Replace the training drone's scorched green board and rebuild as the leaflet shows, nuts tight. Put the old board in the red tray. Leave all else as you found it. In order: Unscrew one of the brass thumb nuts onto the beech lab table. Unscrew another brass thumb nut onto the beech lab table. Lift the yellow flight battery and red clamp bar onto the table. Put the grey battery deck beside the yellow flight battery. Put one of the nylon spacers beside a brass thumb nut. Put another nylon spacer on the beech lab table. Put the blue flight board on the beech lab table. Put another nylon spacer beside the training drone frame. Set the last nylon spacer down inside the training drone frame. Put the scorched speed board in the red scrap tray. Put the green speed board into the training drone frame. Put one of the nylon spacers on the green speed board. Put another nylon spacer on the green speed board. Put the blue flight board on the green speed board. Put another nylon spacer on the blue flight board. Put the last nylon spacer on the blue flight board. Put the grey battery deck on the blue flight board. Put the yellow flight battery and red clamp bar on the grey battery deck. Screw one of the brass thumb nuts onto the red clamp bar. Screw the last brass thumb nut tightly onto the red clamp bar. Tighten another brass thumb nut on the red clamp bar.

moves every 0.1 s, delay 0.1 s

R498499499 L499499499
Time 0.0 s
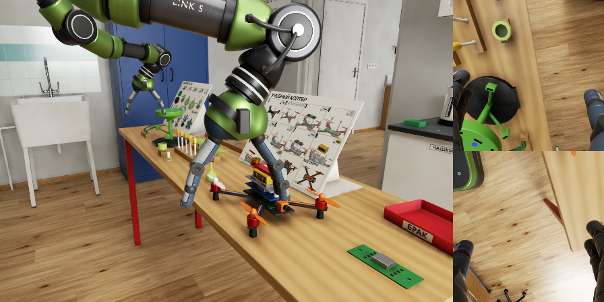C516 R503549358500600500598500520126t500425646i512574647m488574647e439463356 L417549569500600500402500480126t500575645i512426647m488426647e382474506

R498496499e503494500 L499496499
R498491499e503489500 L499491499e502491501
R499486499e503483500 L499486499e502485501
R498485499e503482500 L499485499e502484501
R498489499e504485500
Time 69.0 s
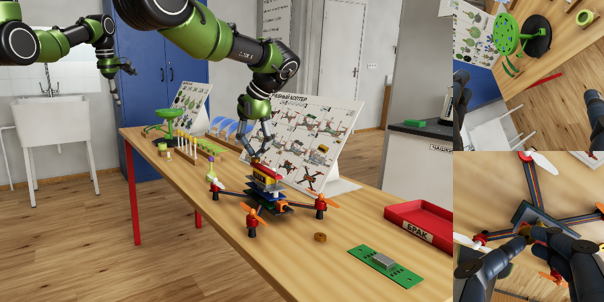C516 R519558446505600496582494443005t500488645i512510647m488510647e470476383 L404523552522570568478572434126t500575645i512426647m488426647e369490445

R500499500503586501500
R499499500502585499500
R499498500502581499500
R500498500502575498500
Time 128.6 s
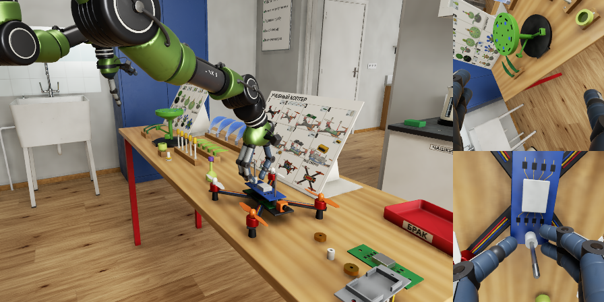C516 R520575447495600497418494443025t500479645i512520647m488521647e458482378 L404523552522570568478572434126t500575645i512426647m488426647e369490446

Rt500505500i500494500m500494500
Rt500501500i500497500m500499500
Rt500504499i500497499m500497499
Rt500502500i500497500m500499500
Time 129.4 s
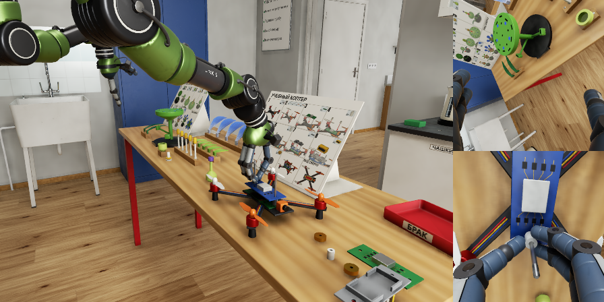C516 R520575447495600497418494443005t500489645i512511646m488510646e457482378 L404523552522570568478572434126t500575645i512426647m488426647e369490446

Rt500502500i500498500
Rt500503499m500497499
Ri500497499
R499498499
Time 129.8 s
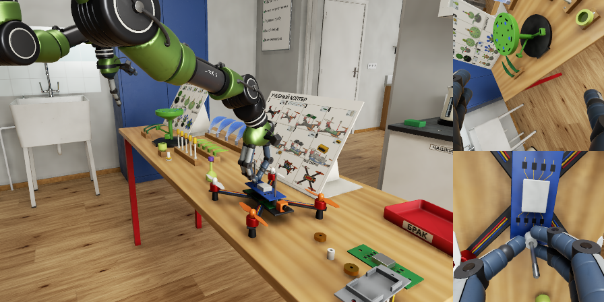C516 R520575447495600497418494443004t500489645i512511646m488510646e457482378 L404523552522570568478572434126t500575645i512426647m488426647e369490446

R499492499t500503499
R499483499
R500472499
R500463499t500504499m500496499
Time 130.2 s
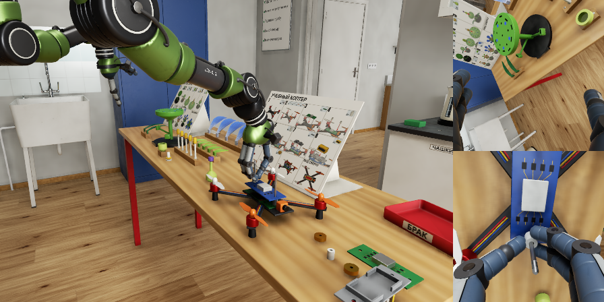C516 R520574447495600497418494443004t500489645i512510646m488510646e457483377 L404523552522570568478572434126t500575645i512426647m488426647e369490446

R500458499i500497499
R499457498
R499459499
R499463496
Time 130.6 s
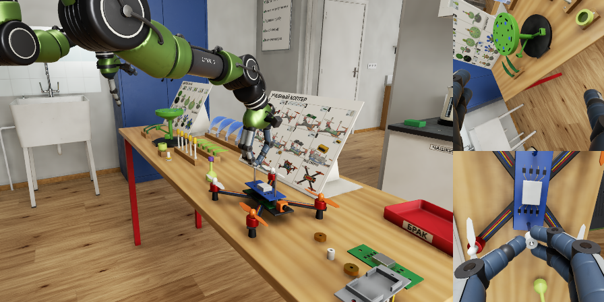C516 R520562447495600497418494443003t500489645i512510646m488509646e454485374 L404523552522570568478572434126t500575645i512426647m488426647e369490446

R501469484500502501500t500503499m500497499
R502476468500506501500t500502499i500498499m500498499
R502485450500510501500t500501500i500499500
R503491437500512500500m500499500
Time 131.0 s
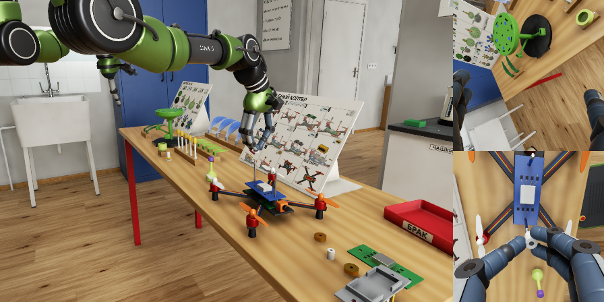C516 R520552444495600497417494445003t500489645i512510646m488509646e452486370 L404523552522570568478572434126t500575645i512426647m488426647e369490446

R503498428500514500500t500502499
R503503424499514500500t500502499
R503509424499515500500
R503513424499515500500t500501500i500499500
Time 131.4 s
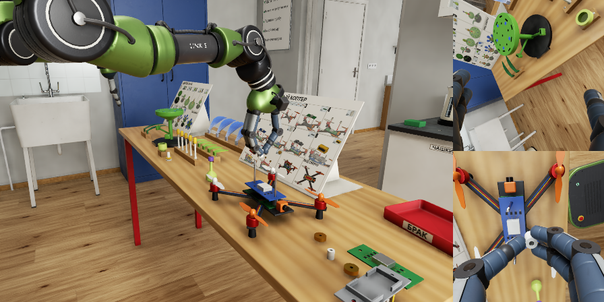C516 R521551424494600498410494456004t500489645i512511647m488510647e444489359 L404523552522570568478572434126t500575645i512426647m488426647e369490446

R503518425499515500500
R503523426500514500500t500501500
R502530429500514500500
R502537433500513500500t500500499m500499500
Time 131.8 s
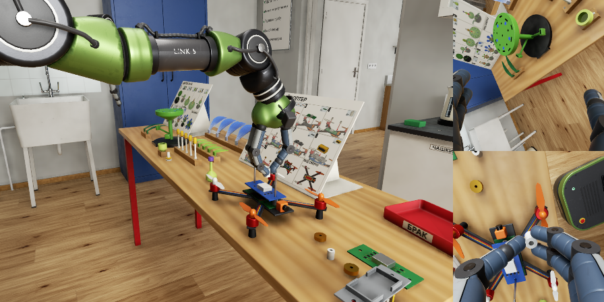C516 R522555402494600499405493471005t500489645i512511647m488510647e436490351 L404523552522570568478572434126t500575645i512426647m488426647e369490446

R501546442499511499500
R501553452499509499500
R500557467499506499500t500501500m500499499
R500557480t500504499i500498499m500498499
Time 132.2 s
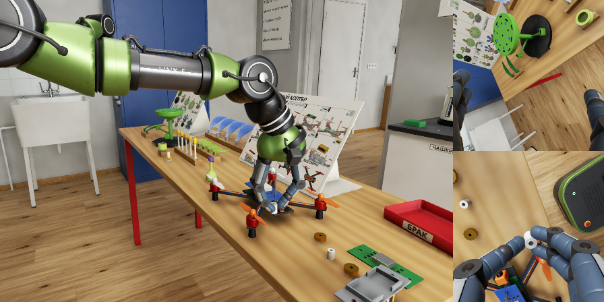C516 R523568383493600500402493483005t500488645i512511647m488510647e431490348 L404523552522570568478572434126t500575645i512426647m488426647e369490446

R500548490t500505499i500497499m500497499
R500538496m500497499
R499528498t500502499i500498499
R499520499m500498499
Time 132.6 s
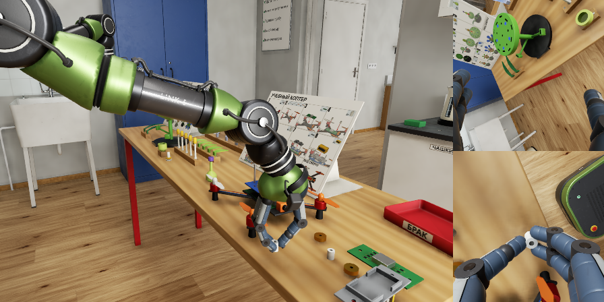C516 R523584378493600499401493486003t500490645i512511647m488510647e435490350 L404523552522570568478572434126t500575645i512426647m488426647e369490446

R499512499t500501499i500499499
Rt500501500i500499500m500499500
hold
Rt500504499i500497499m500497499
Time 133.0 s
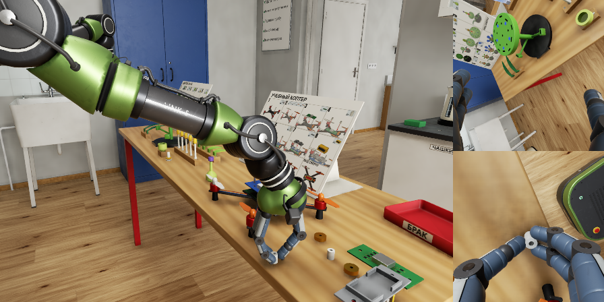C516 R523589378494600499401494486004t500489645i512511647m488510647e438490351 L404523552522570568478572434126t500575645i512426647m488426647e369490446

Rt500503499
Rt500502499i500498499m500498499
Rt500501500i500499500
R499501500m500499500
Rt500499500i500501500m500501500
R499500500t500498500i500502500m500502500
R500496499t500496500i500504500m500504500
R500489499t500496500i500505500m500505500
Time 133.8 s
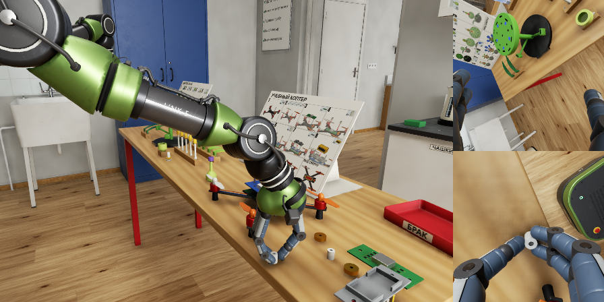C516 R523589378494600499401494486007t500487645i512512647m488510647e438490351 L404523552522570568478572434126t500575645i512426647m488426647e369490446

R500479499t500489500i500511500m500513500
R499466501m500511500
R499453502
R500440507500499500500
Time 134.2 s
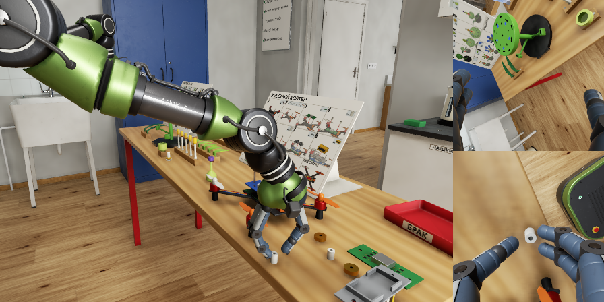C516 R523584378494600499401494486025t500478645i512520647m488520647e435490350 L404523552522570568478572434126t500575645i512426647m488426647e369490446

R499432512500498500500
R500428520500497500500
R499428526500496500500
R500431534500495499500
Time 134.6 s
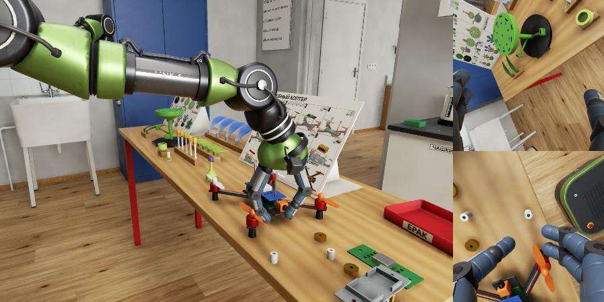C516 R523566381495600499401494484030t500476645i512523647m488523647e430490348 L404523552522570568478572434126t500575645i512426647m488426647e369490446

R500435541500494499500
R500441549501493499500
R500447556501491499500
R500457562501490499500
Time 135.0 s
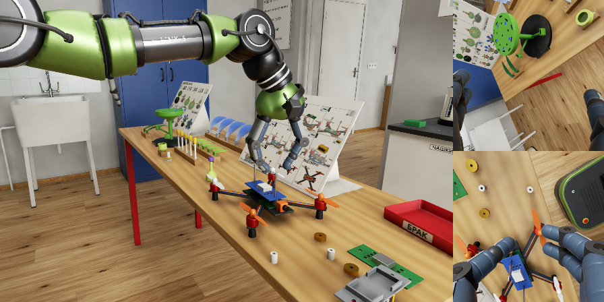C516 R523546393496600499402496479031t500476645i512523647m488524647e432490349 L404523552522570568478572434126t500575645i512426647m488426647e369490446

R500467567501490499500
R500483571501489498500
R500500572501489498500
R500521566501490498500
